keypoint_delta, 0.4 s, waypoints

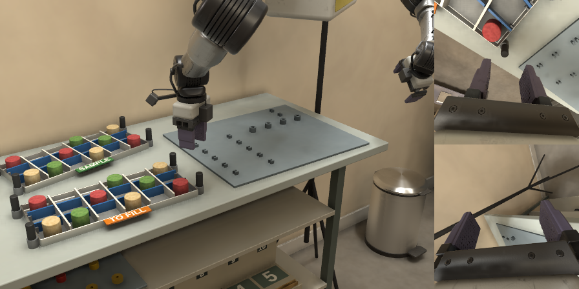R 585 485 1508, -7 69 72, 23 71 -67, 94. L -59 501 1125, 0 100 0, 45 0 89, 46. Base. Camera 644, 0 42 91, 100 0 0

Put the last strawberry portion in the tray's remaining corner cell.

done
